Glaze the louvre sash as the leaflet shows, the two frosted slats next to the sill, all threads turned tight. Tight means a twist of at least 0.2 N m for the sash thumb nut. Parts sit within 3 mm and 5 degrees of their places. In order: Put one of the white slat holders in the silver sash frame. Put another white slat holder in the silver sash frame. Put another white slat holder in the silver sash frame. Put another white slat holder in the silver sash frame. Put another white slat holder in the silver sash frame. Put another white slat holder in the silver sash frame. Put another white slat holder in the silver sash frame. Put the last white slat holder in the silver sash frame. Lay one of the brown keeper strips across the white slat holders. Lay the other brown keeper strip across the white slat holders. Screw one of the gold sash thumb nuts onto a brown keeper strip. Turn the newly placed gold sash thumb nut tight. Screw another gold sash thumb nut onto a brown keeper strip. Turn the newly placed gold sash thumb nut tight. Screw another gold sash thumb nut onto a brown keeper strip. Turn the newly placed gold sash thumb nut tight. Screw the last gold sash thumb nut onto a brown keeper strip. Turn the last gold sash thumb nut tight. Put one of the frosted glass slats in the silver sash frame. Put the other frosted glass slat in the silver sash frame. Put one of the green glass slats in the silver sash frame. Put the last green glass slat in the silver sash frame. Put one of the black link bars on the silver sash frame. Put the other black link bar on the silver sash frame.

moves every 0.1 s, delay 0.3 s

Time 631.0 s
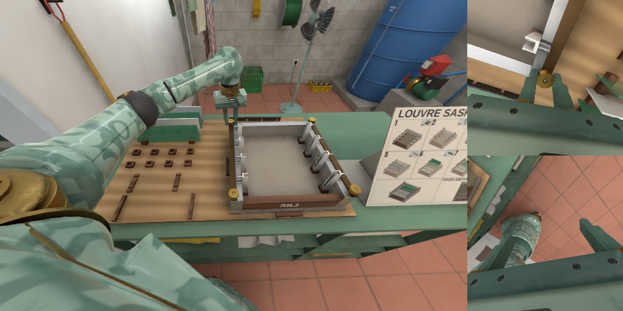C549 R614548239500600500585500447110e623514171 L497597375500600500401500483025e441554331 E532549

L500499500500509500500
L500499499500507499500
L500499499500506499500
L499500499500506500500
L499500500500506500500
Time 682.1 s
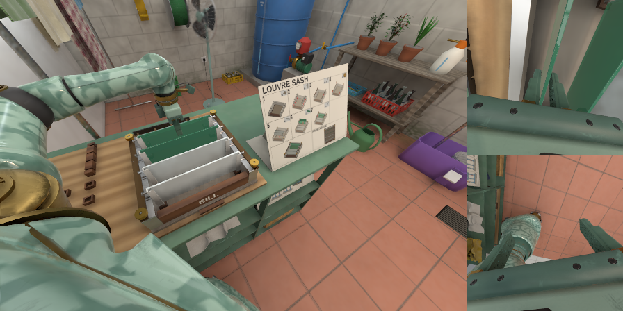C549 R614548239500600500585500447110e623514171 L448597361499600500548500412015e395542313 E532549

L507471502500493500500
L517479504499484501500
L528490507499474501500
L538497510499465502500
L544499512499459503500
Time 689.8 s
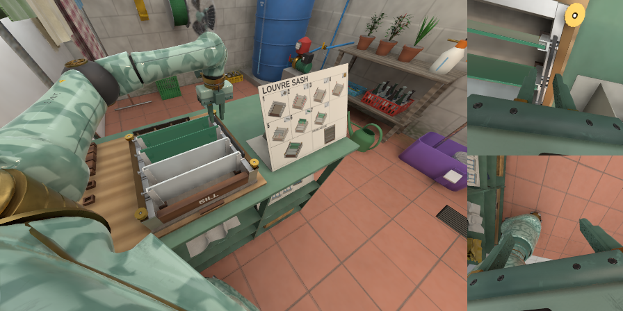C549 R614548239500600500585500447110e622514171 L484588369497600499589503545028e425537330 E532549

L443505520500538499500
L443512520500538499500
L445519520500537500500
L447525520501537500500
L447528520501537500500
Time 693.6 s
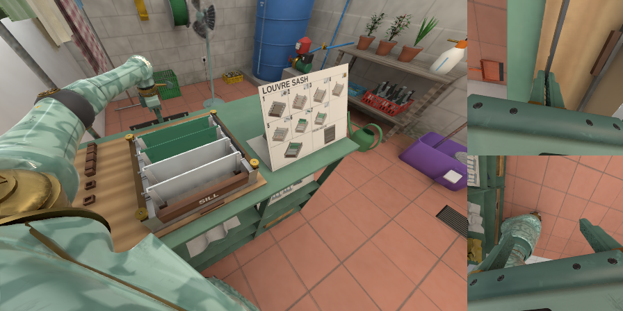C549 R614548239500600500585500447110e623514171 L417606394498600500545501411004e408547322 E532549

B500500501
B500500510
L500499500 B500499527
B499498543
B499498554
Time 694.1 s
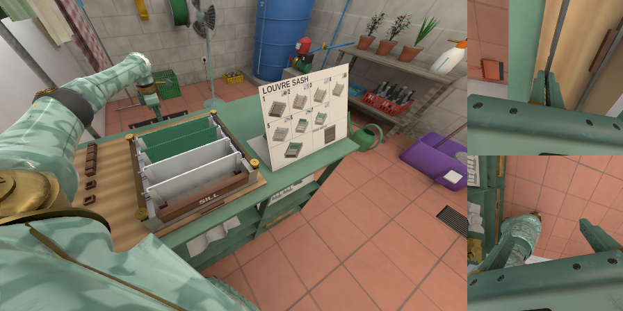C549 R614548239500600500585500447110e622514170 L417606394498600500545501411004e408547322 E532549

B499498559
B499498556
B499499547
B499499531
B500499513
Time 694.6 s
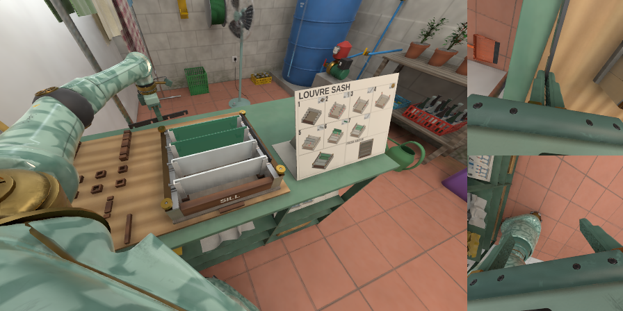C549 R614548239500600499585500447110e623514171 L417606394498600500545501411004e408547322 E532549

hold
hold
hold
L500499499
L504496494500497500500
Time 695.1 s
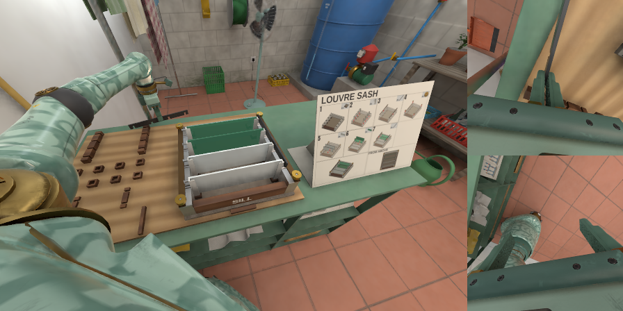C549 R614548239500600499585500447110e622514171 L417605394498600500545501411004e408547322 E532549

L509492487500492500500
L516485476500485500500
L523478465499480499500
L528474457498476499500
L531473454498473499500
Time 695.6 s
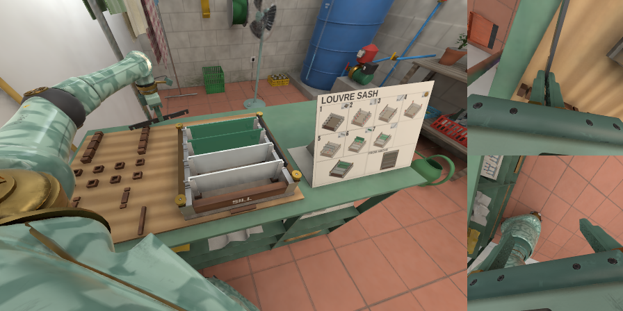C549 R614548239500600499585500447110e623514171 L421602388498600501556502417004e402545318 E532549

L533474453498472499500
L533475453498472499500
L533480451498471499500
L534486450498470499500
L535489449498470499500
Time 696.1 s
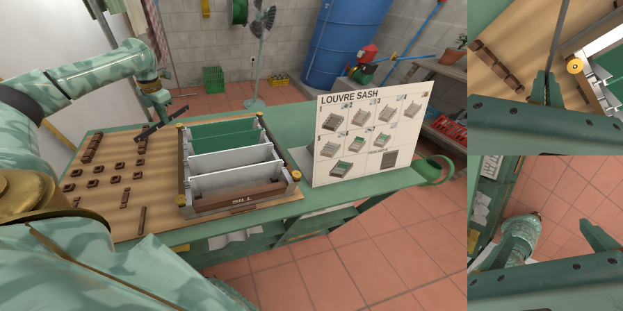C549 R614548239500600499585500447110e623514171 L436590367498600500586502450004e393540311 E532549

L535490450498470499500
L532494454498473499500
L527500461498477499500
L518506474498484499500
L510510486499492499500
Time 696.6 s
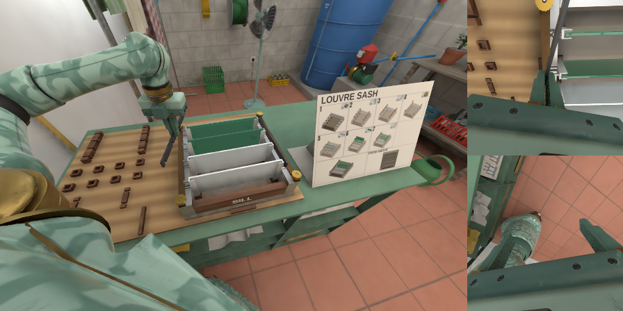C549 R614548239500600499585500447110e623514171 L456583338500600499600500507004e391538309 E532549

L505507493500497500500
L501502498500499500500
L500500500
hold
hold
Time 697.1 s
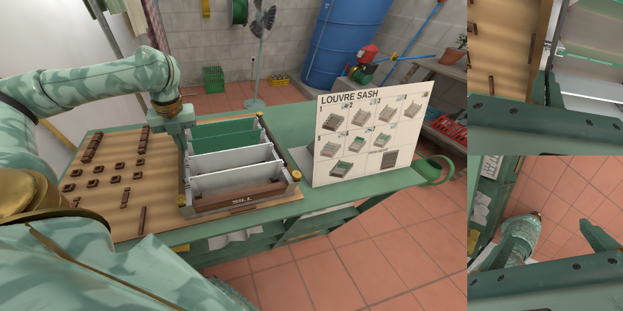C549 R614548239500600500585500447110e623514171 L462586330501600498597500523004e393539311 E532549

L500501501501500501500
L499503503502499501500
L499504502
L500505501
L500505500
L500505500
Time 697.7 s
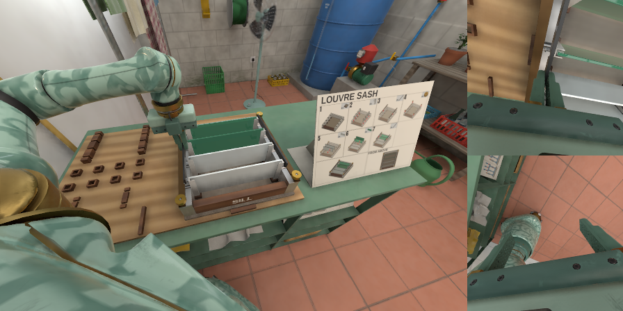C549 R614548239500600500585500447110e623514171 L462587331500600499597500524004e393539311 E532549

L499505499
L500505499
L500505500
L500504500
L500503500
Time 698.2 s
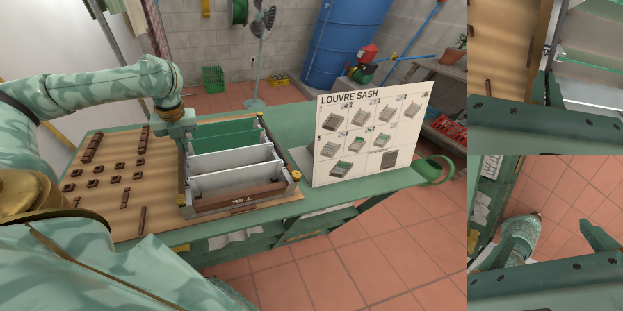C549 R614548239500600500585500447110e623514171 L462590331500600499597500524004e393540311 E532549

hold
hold
hold
hold
hold
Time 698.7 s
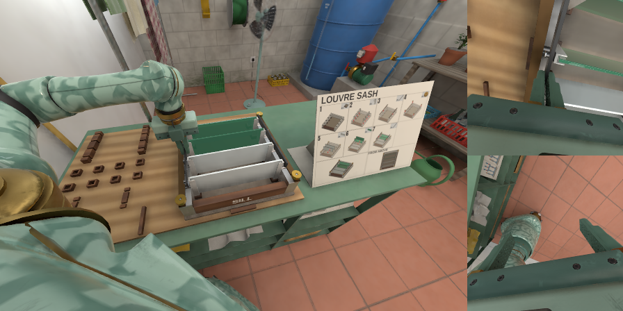C549 R614548239500600500585500447110e623514171 L462592331500600500597500524004e393540311 E532549

L499500499
hold
hold
L500500499500500500526
hold
hold
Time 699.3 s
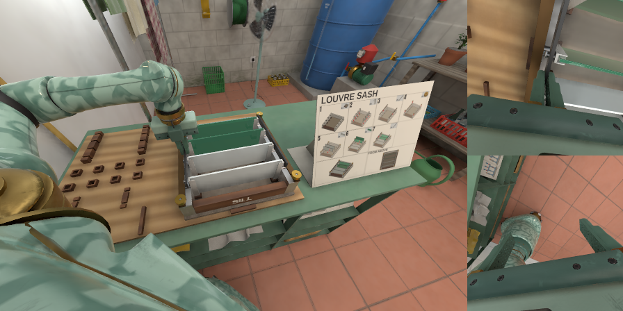C549 R614548239500600500585500447110e623514171 L462592331500600500597500524004e392540311 E532549

hold
L499499500
L499491500
L500480500
L501466505
L502453513
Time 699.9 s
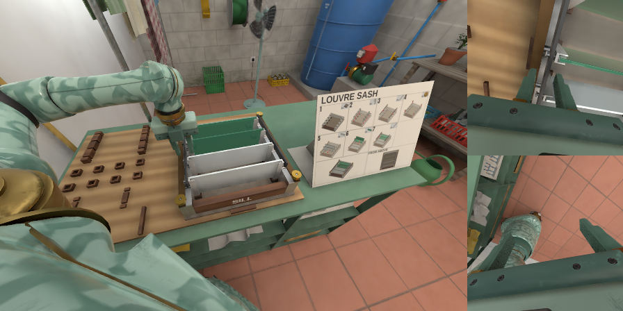C549 R614548239500600500585500447110e623514171 L461592331500600500597500524030e392540311 E532549

L504450525
L505454536
L505466534
L504477524e514487510
L501488512e507489504
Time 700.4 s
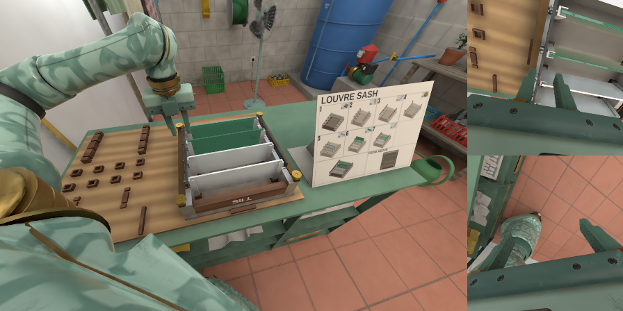C549 R614548239500600500585500447110e623514171 L462573337500600500597500524030e396536315 E532549

L500495504
hold
hold
hold
hold
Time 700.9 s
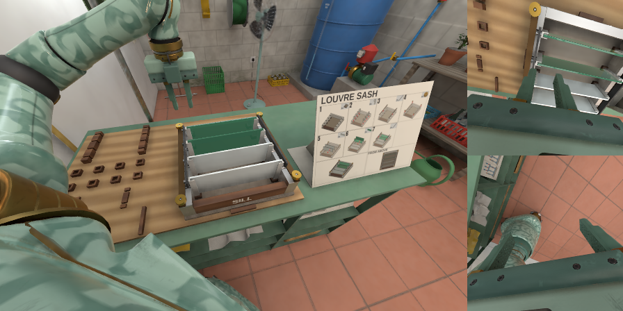C549 R614548239500600500585500447110e623514171 L464562348500600500597500524030e403531319 E532549

hold
hold
hold
hold
hold
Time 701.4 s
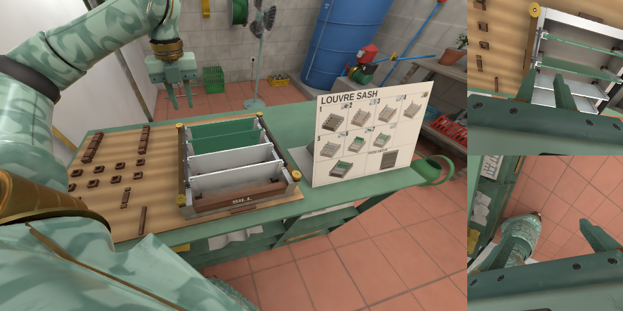C549 R614548239500600500585500447110e623514171 L464562348500600500597500524030e403531319 E532549

hold
hold
hold
hold
hold
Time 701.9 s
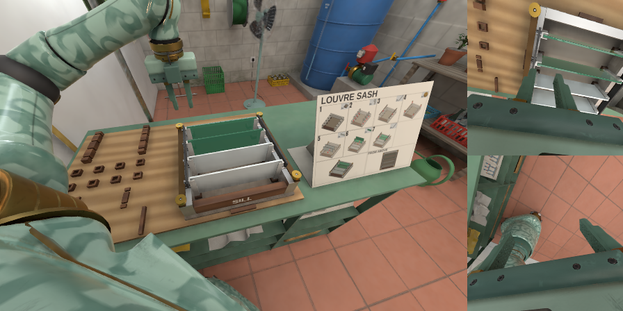C549 R614548239500600500585500447110e623514171 L464562348500600500597500524030e403531319 E532549

done
